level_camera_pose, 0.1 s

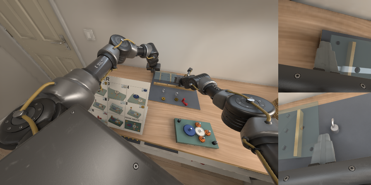R 328 524 592, 6 63 77, 99 8 -14, 0. L 142 523 707, 23 87 43, 95 -11 -29, 0. Base. Head 33 49. Camera 1390, 0 75 66, 100 0 0
R582631398506563577599508486000 L536631427523587543595489471000 B500500500 E500500

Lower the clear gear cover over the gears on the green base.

R580629398505563577599509487000 L537629426525587542595488470000
